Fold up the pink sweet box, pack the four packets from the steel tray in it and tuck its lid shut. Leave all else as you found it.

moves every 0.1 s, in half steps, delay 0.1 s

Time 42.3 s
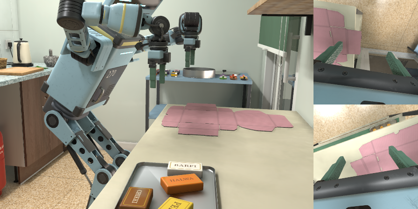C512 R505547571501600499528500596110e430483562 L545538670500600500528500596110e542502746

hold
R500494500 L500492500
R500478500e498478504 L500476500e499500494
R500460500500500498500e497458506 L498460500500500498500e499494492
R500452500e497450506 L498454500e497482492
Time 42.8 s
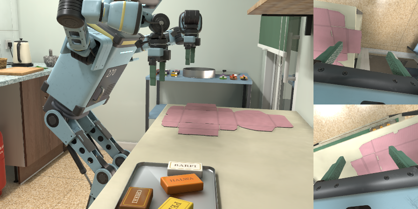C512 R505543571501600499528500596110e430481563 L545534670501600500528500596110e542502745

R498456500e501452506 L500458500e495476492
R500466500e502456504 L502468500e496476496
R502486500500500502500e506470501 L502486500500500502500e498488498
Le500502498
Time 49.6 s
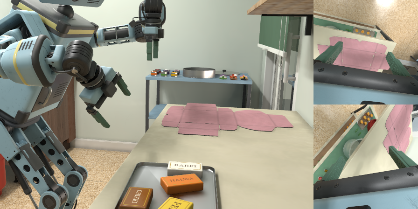C512 R478556503539572558544430557110e379521485 L500526611501600500520500598110e489498684

R566506574517488492500e564538512
R564500578515488492500e566528513
R561494580512486495500e566522515
R556490579510486495500e566514517
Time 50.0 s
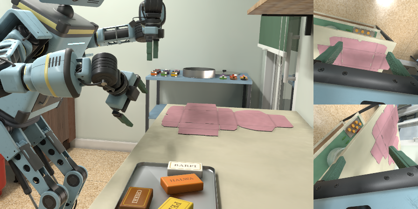C512 R492557520537562570534422552110e393530488 L500526612501600500520500598110e489498684

R550486575508486495500e562508518
R544484572504488496500e556500516
R539484564502488496500e552498517
R534484559502488496500e548496517
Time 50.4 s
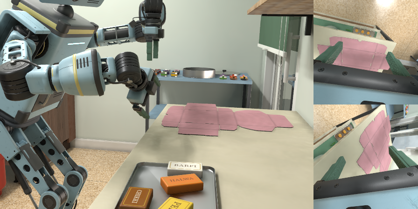C512 R503554536531558576527419552110e407532492 L500526612501600500520500598110e489498684

R527486551502490496500e542496516
R520486542500492496500e531494513
R515490533500494498500e525492509
R510492523500496498500
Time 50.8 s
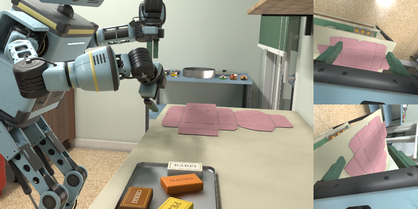C512 R508550547526557578520418553110e416531495 L500526612501600500520500598110e489497684

R505496514
hold
R500500500
hold
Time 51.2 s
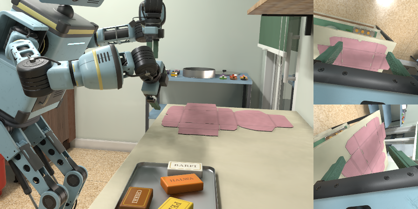C512 R509550549526557578519418554110e419531496 L500526612501600500520500598110e489498684

hold
hold
L498500498
L495502494496498504500
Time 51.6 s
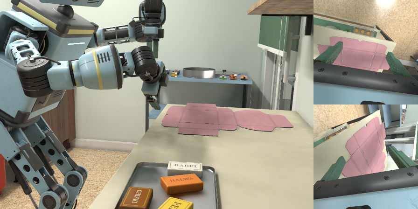C512 R509550549526557578519418554110e419531496 L500526612501600500520500598110e489498684

L491504491495496507500e500500502
L487506487493496509500e500498502
L482504482491494513500e500498500
L478504478488492517500e500502504
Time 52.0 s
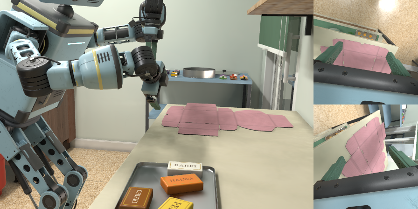C512 R509550549526557578519418554110e419530496 L498527609495600495517506598110e489498684

L473504475486490520500e501502506
L469502471484488524500e501504506
L464500467485486528500e502510500
L462494464483482530500e502506500
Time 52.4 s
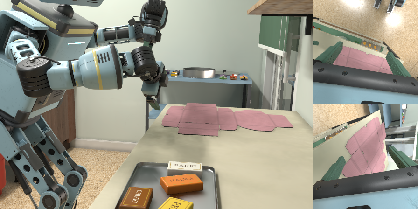C512 R509550549526557578519418554110e419530496 L491527603480596483507518598110e489498685

L460492460483480534500e501508506
L459482458482478538500e500500504
L461480456482474544500e501506508
L463470454483470548500e502508504
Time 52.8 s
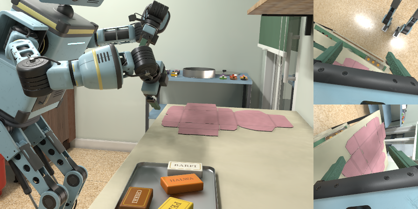C512 R509550549526557578519418554110e419530496 L482525594459585467485530594110e490499685

L469460451483468552500e502512504
L475452450486464556500e501508508
L485446451488462560500e501504508
L497440452488460564500e503508506
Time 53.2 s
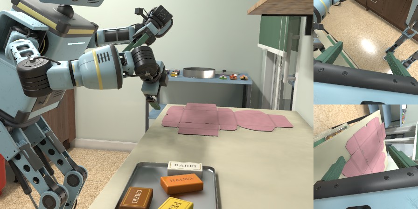C512 R509549549526557578519418554110e419530496 L476515583441559445450526582110e490501686

L513440452491458567500e503514508
L527434453493458573500e501510508
L544436455496456577500e501510508
L562442461498456581500e501510508
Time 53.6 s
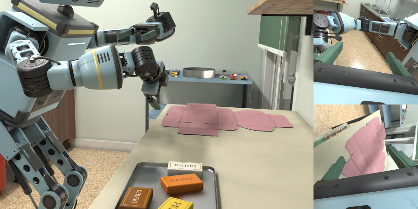C512 R509550549526557578519418554110e419531496 L480501573440522423420494560110e490502688

L579452468501456584500e501508508
L592460472503456586500e501510508
L602476479503456588500e501512510
L607490487505458588500e501510508
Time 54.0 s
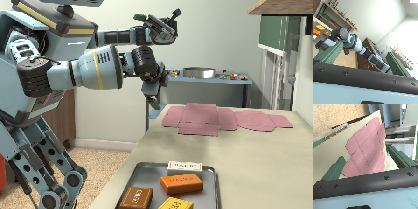C512 R509550549526557578519418554110e419530496 L498491566465492407426441532110e490504689

L612506493505460590500e501510506
L613524500505460592500e501508506
L613544508508458594500e501506506
L610550515505458592500e500504502
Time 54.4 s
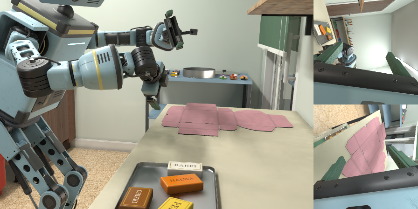C512 R509550549526557578519418554110e419531496 L523495565505486401476404513110e490506691

L598552518505456588500
L582550520506458580500
L567550521506460576500
L553556525506460574500
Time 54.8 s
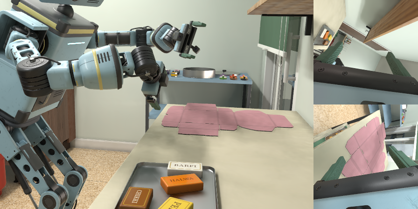C512 R509550549526557578519418554110e419530496 L544506569540505408537408511110e490506691

L539562530505462570500
L528566533505464568500e500498496
L516564535507464566500
L501564534509466563500
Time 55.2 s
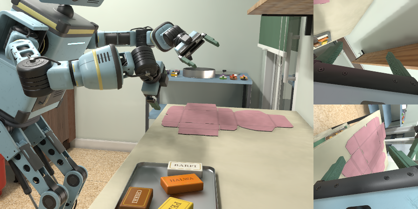C512 R509550549526557578519418554110e419531496 L551520576553534423575438524110e490507689

L490562535508468559500
L482560536510470555500
L475554535511472553500
L471546535513474549500
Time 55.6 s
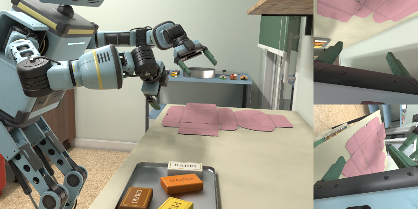C512 R509550549526557578519418554110e419531496 L549533584548562438587473541110e490507688

L472540537512476543500
L478534542514478535500
L489530549515482529500
L498524555516484522500
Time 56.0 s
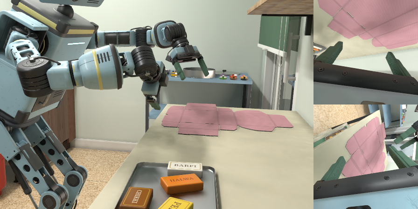C512 R509550549526557578519418554110e419531496 L543542593536581453583495555110e490506688

L504520556516486518500
L506516554514490515500
L505514548511492513500e501508510
L504510542511494511500e501510506
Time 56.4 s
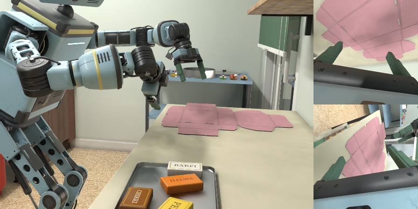C512 R509550549526557578519418554110e419531496 L544546605529589465578499563110e490506690

L503508534509494509500
L502506524507496505500
L502506516504498504500
L501502510
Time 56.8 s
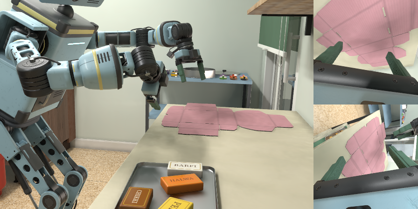C512 R509550549526557578519418554110e419531496 L544548611525593472576500565110e490507692

hold
hold
R500500500500500500460 L510530497500500500490
R500500500500500500460 L524562496
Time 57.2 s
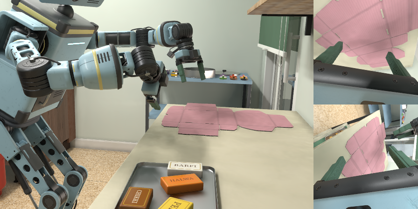C512 R509550549526557578519418554110e419531496 L545548612524593472575500566109e490507692

R502500500498498500460 L532584497
R502500500498498500460 L534586497
R500500500500500500460 L530588497502498500500
R500500500500500500460 L526582497
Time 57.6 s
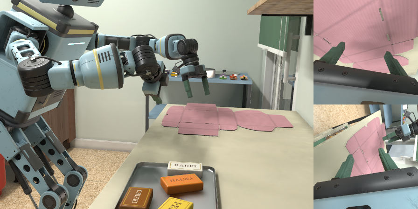C512 R509550549525558578519418555056e419530496 L552566611524593472575500566100e490516688

R500500500500500500460 L516568498500500500500
R500500500500500502466 L506554501
L500538502
L500526500e498506498
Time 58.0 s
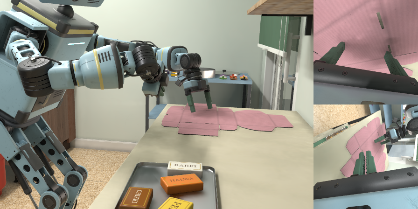C512 R509550549525558578519418554000e419530496 L554581611524593473575500566100e489524683

L500514498
hold
hold
hold
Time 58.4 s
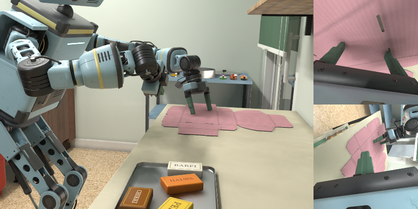C512 R509550549525558578519418554000e419530496 L554582611524593473575500566100e489524682

hold
hold
hold
R504502500
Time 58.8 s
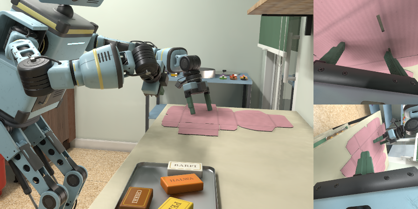C512 R509550549525558578519418554000e419530496 L554582611524593473575500566100e489524682

hold
hold
hold
L478512504507506505500
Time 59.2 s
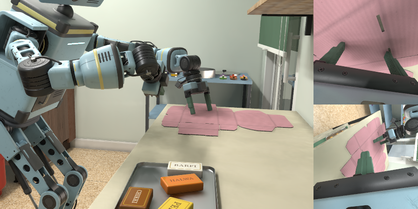C512 R509550549525558578519418554000e420530497 L554582611524593473575500566100e489524682

L453512509513512509500
L429510515523512510500
L414508521533508509500
L410508525535504510500e503482508
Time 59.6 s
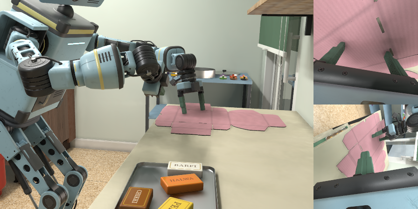C512 R510550549525558578519418554000e420530496 L544582613517597482579497561100e489523685

L410512525530502517500e502486504
L424512524524500518500
L440512518519500512500
L465510512513500507500
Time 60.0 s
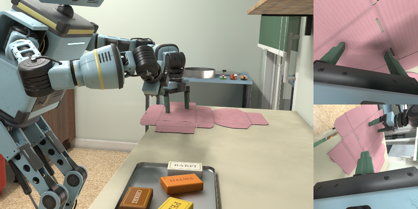C512 R510550549525558578519418554000e420530496 L527582617507600500580494560100e490520687

hold
hold
L496508502504502500500
L494510503
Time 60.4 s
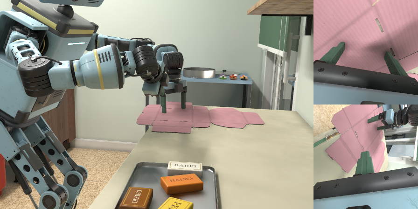C512 R510550549525558578519418554000e420530496 L525582618505600503580495560100e490520687

L484512506498506504500
L473514509495512511500
L459512512497516508500
R500500500 L449510513500520502500
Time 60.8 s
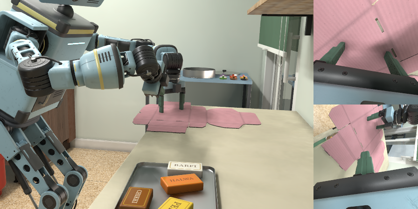C512 R510550549525558578519418554000e420530496 L521583619500600500583500556101e490521689

L451510513502518502500
L461510510502514502500
L477510506
hold
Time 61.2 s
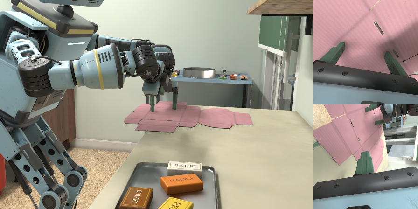C512 R509550549525558578519418554000e420530496 L513583621501600500589499546100e489522694

hold
L494510503500502502500
hold
hold
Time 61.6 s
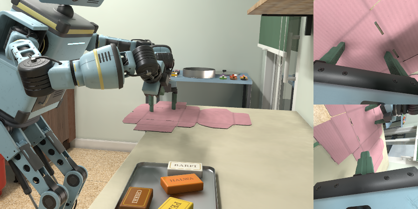C512 R509550549525558578519418554000e420530496 L512583621501600500589500545100e489522695

L498512502499500490500
L498514502498500476500e500494518
L498514502494500462500
L500512502491500453500
